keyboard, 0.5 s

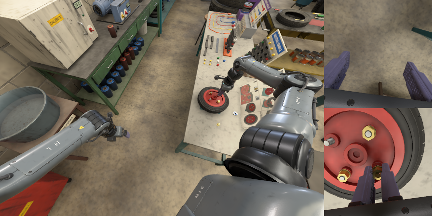R 469 713 519, 0 100 -1, 32 1 95, 16. L -256 659 160, 3 100 3, 100 -3 2, 94. Base. Camera 818, 0 88 47, 100 0 0

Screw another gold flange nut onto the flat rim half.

R> r13 x16
